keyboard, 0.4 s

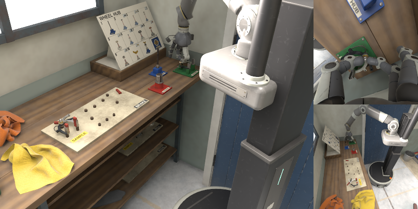R 156 707 1580, 0 100 0, -34 0 94, 6, tips 0 -16 158, 30 94 176, 0 13 161, -30 95 176. Base. Camera 768, 1 54 84, 100 -2 0

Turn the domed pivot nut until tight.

> e1 x2 thumb 0 -13 8 middle 0 22 13
